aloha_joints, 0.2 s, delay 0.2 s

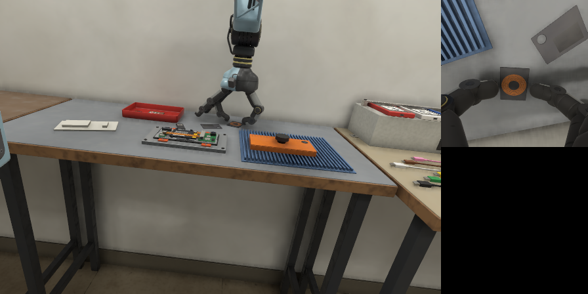R joints 59 60 35 75 143 -57 107, 685 -517 12, -1 0 -100, 56 83 -1, 43, tips 0 -35 158, 30 124 157, 0 32 160, -30 124 157. Torso joints 474. Camera -128 -285 254, 90 -21 -37, -19 -98 10
[1.035, 1.041, 0.614, 1.315, 2.497, -0.991, 1.862, 0.29, 0.000, -0.035, 0.158, 0.030, 0.124, 0.157, 0.000, 0.032, 0.160, -0.030, 0.124, 0.157, 0.474]

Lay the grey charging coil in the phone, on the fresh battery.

[1.032, 1.052, 0.609, 1.315, 2.491, -0.980, 1.864, 0.28, 0.000, -0.035, 0.158, 0.030, 0.124, 0.157, 0.000, 0.032, 0.160, -0.030, 0.124, 0.157, 0.474]
